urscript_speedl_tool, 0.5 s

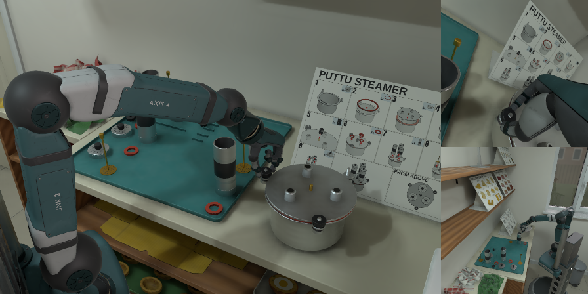R 96 650 876, 0 100 0, 86 0 51, 12, tips 15 27 124, 15 65 125, 6 45 63. Base. Camera 781, -1 56 83, 100 2 0

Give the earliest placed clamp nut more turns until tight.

speedl(in_tool([0.002, 0.001, 0.000, 0.00, 0.00, 0.00]), a=5)
rq_move(230)
set_thumb([-0.038, -0.010, 0.004])
set_index([0.029, 0.010, 0.004])
set_middle([0.000, 0.000, 0.008])
set_base([0.000, 0.000, 0.000])
